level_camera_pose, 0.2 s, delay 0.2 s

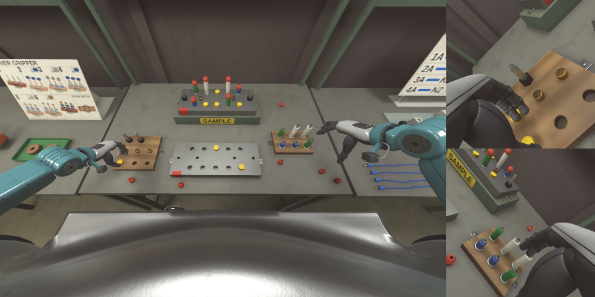R 367 435 264, 0 100 0, -20 0 98, 96, tips 15 -12 123, 23 106 124, 6 106 125. L -440 574 284, 0 100 1, -4 1 -100, 43, tips 15 -18 124, 24 -76 126, 6 -76 125. Base. Head 0 60. Camera 636, 0 87 50, 100 0 0
R592609316500600500480500598096t500500500i500500500m500500500 L390644321500600501496501400043t500500500i500500500m500500500 B500500500 E500500

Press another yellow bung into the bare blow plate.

Ri499500500 L385645320500600500500500400043t500501500m500499500
